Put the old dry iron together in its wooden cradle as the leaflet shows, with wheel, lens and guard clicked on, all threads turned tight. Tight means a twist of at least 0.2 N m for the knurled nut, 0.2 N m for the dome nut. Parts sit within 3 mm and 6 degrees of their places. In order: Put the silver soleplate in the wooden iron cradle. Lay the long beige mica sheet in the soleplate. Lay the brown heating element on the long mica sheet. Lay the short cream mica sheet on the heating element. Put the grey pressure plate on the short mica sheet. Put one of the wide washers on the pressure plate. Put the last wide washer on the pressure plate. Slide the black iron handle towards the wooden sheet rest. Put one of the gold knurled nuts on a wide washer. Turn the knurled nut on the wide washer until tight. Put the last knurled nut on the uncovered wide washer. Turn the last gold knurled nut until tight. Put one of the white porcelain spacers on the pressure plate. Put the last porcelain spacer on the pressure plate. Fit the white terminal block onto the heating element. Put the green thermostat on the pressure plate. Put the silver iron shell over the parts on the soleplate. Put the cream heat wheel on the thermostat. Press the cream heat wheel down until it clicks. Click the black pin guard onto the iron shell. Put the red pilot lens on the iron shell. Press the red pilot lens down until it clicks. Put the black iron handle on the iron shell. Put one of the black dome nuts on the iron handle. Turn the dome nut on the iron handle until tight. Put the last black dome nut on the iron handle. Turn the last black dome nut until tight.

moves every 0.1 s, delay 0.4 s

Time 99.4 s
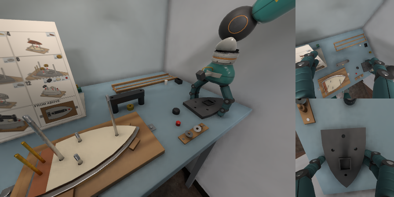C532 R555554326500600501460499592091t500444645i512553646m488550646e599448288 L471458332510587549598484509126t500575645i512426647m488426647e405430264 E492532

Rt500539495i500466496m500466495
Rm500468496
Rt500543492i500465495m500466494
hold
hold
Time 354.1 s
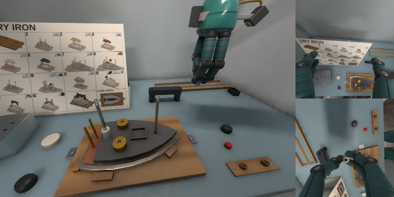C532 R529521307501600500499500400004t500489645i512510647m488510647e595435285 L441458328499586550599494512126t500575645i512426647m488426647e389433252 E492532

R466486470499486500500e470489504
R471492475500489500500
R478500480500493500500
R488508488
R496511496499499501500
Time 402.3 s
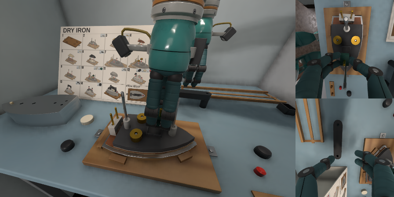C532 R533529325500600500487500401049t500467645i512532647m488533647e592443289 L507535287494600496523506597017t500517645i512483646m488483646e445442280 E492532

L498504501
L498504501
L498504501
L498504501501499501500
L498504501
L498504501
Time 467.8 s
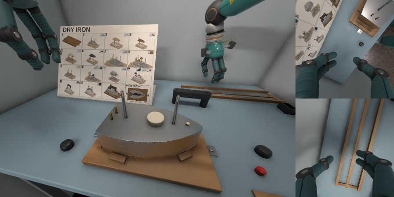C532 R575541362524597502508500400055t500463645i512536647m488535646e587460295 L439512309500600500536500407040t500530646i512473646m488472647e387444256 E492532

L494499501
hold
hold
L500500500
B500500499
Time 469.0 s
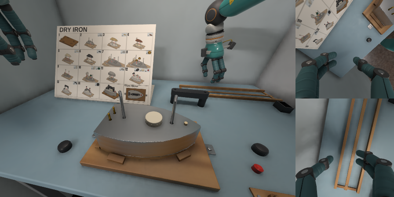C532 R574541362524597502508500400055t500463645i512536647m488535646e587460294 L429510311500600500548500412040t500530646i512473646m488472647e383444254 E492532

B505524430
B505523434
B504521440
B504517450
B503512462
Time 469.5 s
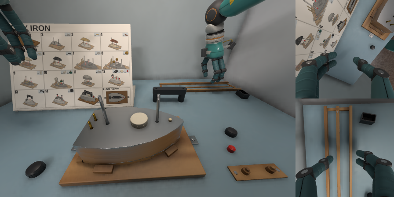C532 R575541362524597502508500400055t500463645i512536647m488535646e588460293 L429510311500600500548500412040t500530646i512473646m488472647e383444255 E492532

B501508477
B500503491
hold
hold
hold
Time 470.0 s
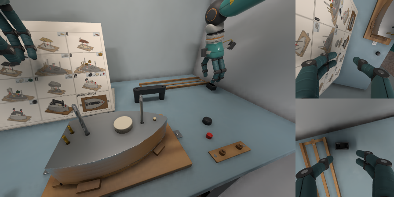C532 R575541362524597502508500400055t500463645i512536647m488535646e587460294 L429511311500600500548500412040t500530646i512473646m488472647e384444252 E492532

hold
hold
hold
hold
R504507505
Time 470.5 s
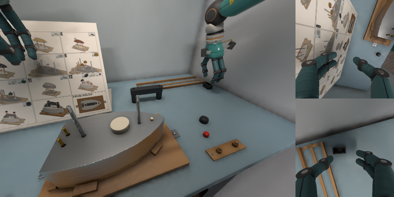C532 R574541362524597502508500400055t500463645i512536647m488535646e587460295 L429511311500600500548500412040t500530646i512473646m488472647e383444251 E492532

R507514509
R508520510500499500500
R508522510
R505519507
R502512502
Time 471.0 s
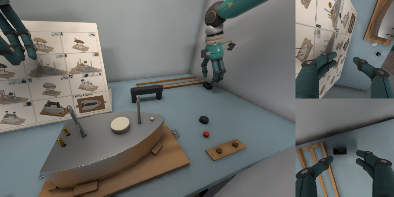C532 R576544363524597502508500400055t500463645i512536647m488535646e585463296 L429511311500600500548500412040t500530646i512473646m488472647e383444252 E492532

R500505500
hold
hold
hold
Rt500508500i500492500m500492500
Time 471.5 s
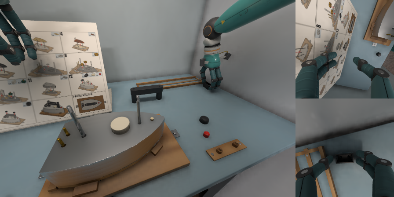C532 R578552366524597502509500400055t500463645i512536647m488535646e582470297 L429511311500600500548500412040t500530646i512473646m488472647e383444251 E492532

Rt500512500i500488500m500488500
Rt500512500i500488500m500488500
Rt500502500i500498500m500498500
Rt500509497i500494498m500494498
R500501500t500517494i500488496m500488496
Rt500521493i500484495m500484495
hold
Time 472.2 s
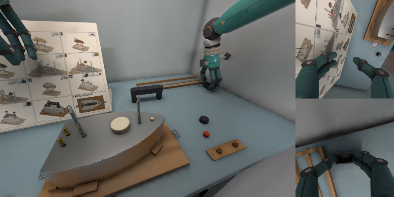C532 R578552366524597502509500400040t500470646i512528647m488528647e582470297 L429511311500600500548500412040t500530646i512473646m488472647e383444251 E492532

Rt500521493i500483495m500483495
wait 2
R500495500
R499490499
R493484495
R484482488500499500500
R472481478
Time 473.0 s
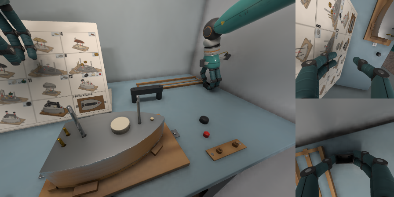C532 R578552366524597502509500400038t500472645i512527646m488527646e582470297 L429511311500600500548500412040t500530646i512473646m488472647e383444251 E492532

R461483469499498500500
R456484466499498500500
R455485465500498500500
R455486465500498500500
R455485465499498500500e487481500
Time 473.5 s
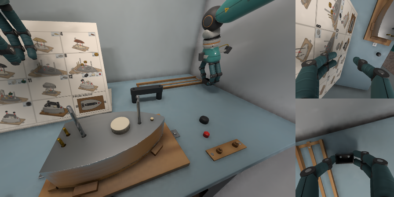C532 R569543359524597503510501401038t500472645i512527646m488527646e586458295 L429511311500600500548500412040t500530646i512473646m488472647e383444251 E492532

R455485465499498500500
R454485465499498500500
R455486465499497500500
R455485465
R455485465500498500500
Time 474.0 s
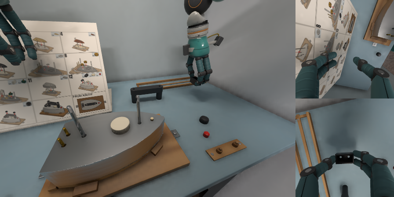C532 R544534340525597505515501401038t500472645i512527646m488527646e582447294 L429511311500600500548500412040t500530646i512473646m488472647e383444251 E492532

R455486465500497500500
R455486465499497500500e466488499
R455485466499497500500
R455485466
R455486466500498500500
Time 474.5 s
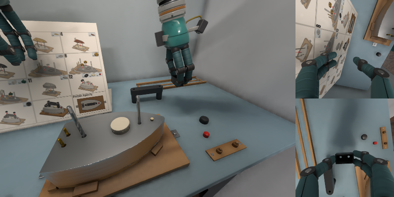C532 R519526321525597506519501402038t500472645i512527646m488527646e568441295 L429511311500600500548500412040t500530646i512473646m488472647e383444251 E492532

R455485465500497500500
R455485465
R455485465500498500500
R455486465500498500500
R455487466500498500500
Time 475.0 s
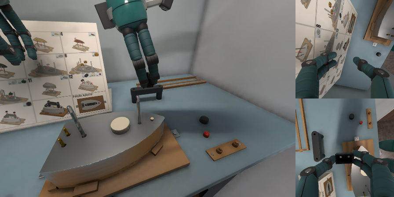C532 R494518302525597507524501403038t500472645i512527646m488527646e547436293 L429511311500600500548500412040t500530646i512473646m488472647e383444251 E492532

R458491468500498500500
R465505473
R475520480500499500500
R487532489
R495536496
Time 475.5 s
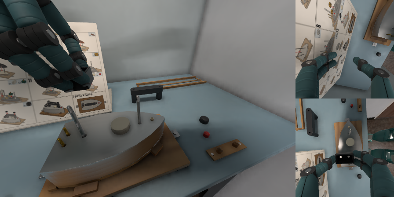C532 R470511283525596508528501404038t500472645i512527646m488527646e524434284 L429511311500600500548500412040t500530646i512473646m488472647e383444251 E492532

R499528500
R500517500
R501508500
hold
hold
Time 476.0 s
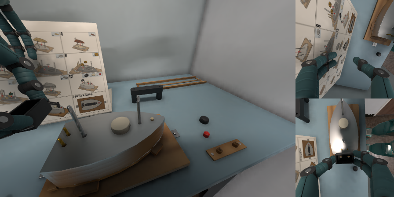C532 R460524276526596508529500404038t500472645i512527646m488527646e514444281 L429511311500600500548500412040t500530646i512473646m488472647e383444251 E492532

hold
R500500501
R502501501
R504502502
R504502502
R504502502
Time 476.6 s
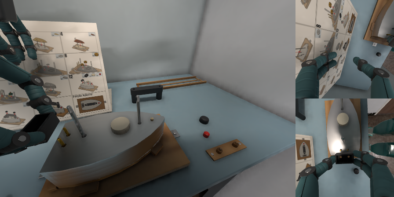C532 R460527276525596509529501404038t500472645i512527646m488527646e514445282 L429511311500600500548500412040t500530646i512473646m488472647e383444251 E492532

R504502502
R504502502e503496501
R504501502
R504501501
R504501501500500501500
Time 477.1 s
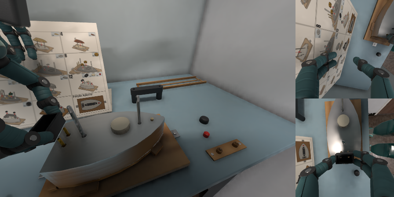C532 R462528277525596508529501404038t500472645i512527646m488527646e516445283 L429511311500600500548500412040t500530646i512473646m488472647e383444251 E492532

R503502501
R501503501
R500503500
R500503500
R500503500
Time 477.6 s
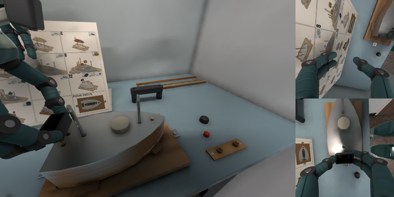C532 R464529278524597509529501404038t500472645i512527646m488527646e518443284 L429510311500600500548500412040t500530646i512473646m488472647e383444251 E492532

R500503500
hold
hold
R500500500
hold
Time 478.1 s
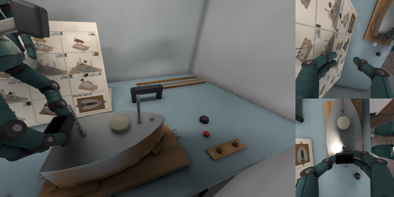C532 R465530278524597509529501404038t500472645i512527646m488527646e517444284 L429510311500600500548500412040t500530646i512473646m488472647e383444252 E492532

hold
R500503500
R500506500
R500507500
R500506500
hold
R500501500
hold
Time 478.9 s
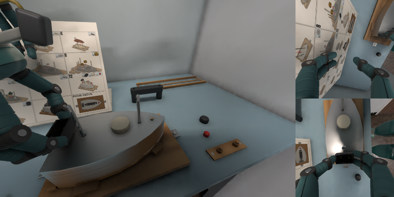C532 R465533278524597509529501404038t500472645i512527646m488527646e517445284 L429510311500600500548500412040t500530646i512473646m488472647e383444252 E492532

hold
R501504500t500525491i500480494m500480494
R501506500t500534485i500473491m500473491
R501506500t500535484i500472490m500472490
Rm500471490
hold
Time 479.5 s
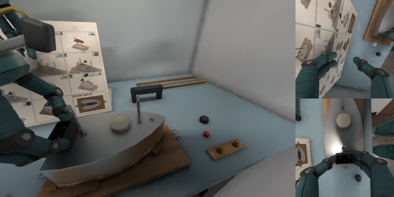C532 R465534278524597509529501404038t500472645i512527646m488527646e517446284 L429510311500600500548500412040t500530646i512473646m488472647e383444252 E492532

hold
R501508499
R501510498
R501510498
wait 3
R502513499
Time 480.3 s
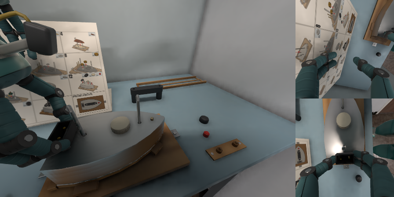C532 R464534278524597509529502404037t500473644i512527646m488527646e517446284 L429510311500600500548500412040t500530646i512473646m488472647e383444252 E492532

R502515499
hold
hold
R501507499
R501500499
R500499500
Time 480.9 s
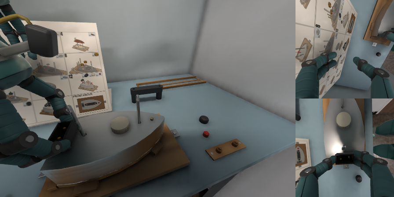C532 R464535278524597509529501404037t500473644i512527646m488527646e517447284 L429511311500600500548500412040t500530646i512473646m488472647e383444252 E492532

hold
hold
hold
Rt500527490i500478493m500478493
Rt500510498i500492499m500492499
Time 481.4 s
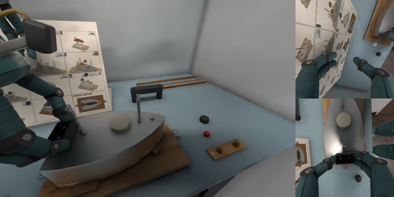C532 R465534278524597508529501404037t500473644i512527646m488527646e517446284 L429510311500600500548500412040t500530646i512473646m488472647e383444252 E492532

Rt500499500i500501500m500501500
Rt500498500i500502500m500502500
Rt500497500i500503500m500503500
Rt500497500i500504500m500504500
Rt500495500i500505500m500505500
hold
Rt500497501
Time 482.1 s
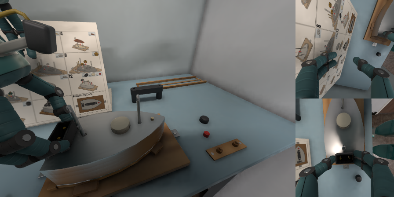C532 R464534278524597509529501404044t500469645i512530646m488530646e517446284 L429510311500600500548500412040t500530646i512473646m488472647e383444251 E492532

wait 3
R500499499
R500492500
R500485500
R500482500
R500484500
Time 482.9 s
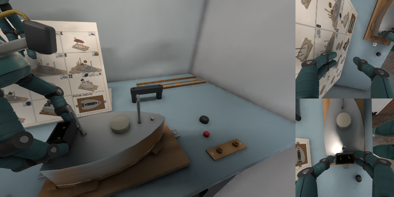C532 R465534278524597509529501404053t500464646i512534646m488534646e517446284 L429510311500600500548500412040t500530646i512473646m488472647e383444251 E492532

R500491500
R500497500
hold
hold
hold
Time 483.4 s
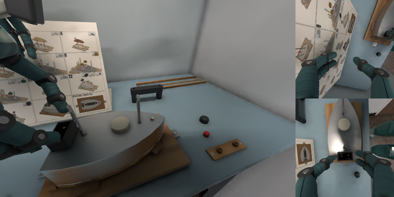C532 R464526278524597509529501404053t500464646i512534646m488534646e518442284 L429510311500600500548500412040t500530646i512473646m488472647e383444252 E492532

Re496490493
Re493482488
Re492479485
Re491482485
R500499501
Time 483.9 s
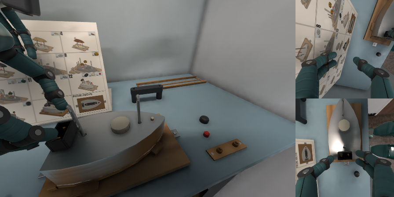C532 R465526278524597508529501404053t500464646i512534646m488534646e518440282 L429510311500600500548500412040t500530646i512473646m488472647e383444251 E492532

Re498495496
hold
hold
R500493500t500502500i500499500m500499500
R501485500t500510500i500490500m500490500
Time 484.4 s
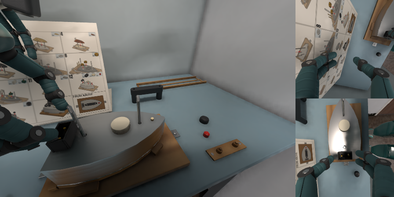C532 R465526278524597508529501404053t500464646i512534646m488534646e515432277 L429511311500600500548500412040t500530646i512473646m488472647e383444252 E492532

R506477501t500512500i500488500m500488500
R514474503t500511500i500489500m500489500
R529479507499500502500t500509498i500494499m500494499
R543488510498500504500t500503500i500498500m500498500
R552496511498500505500t500509497i500494498m500494498
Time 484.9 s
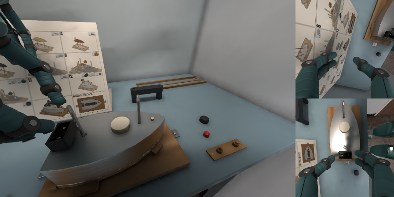C532 R466520278524597509529501404039t500472646i512528646m488528646e517428276 L429510311500600500548500412040t500530646i512473646m488472647e383444252 E492532

R555500511498500505500t500518493i500486496m500486496
R556501511498500505500t500503500i500498500m500498500
R556501512498500505500t500492503i500504502m500504502
R556501512497500505500e564497501
R555502512497500505500
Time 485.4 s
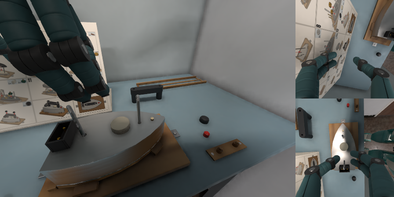C532 R488514283517598507530501404014t500486643i512517645m488517645e542419282 L429510311500600500548500412040t500530646i512473646m488472647e383444251 E492532

R554502512498500505500
R554503511498500505500
R548511510499500504500
R538521508499500503500
R524535505499499502500e517519503
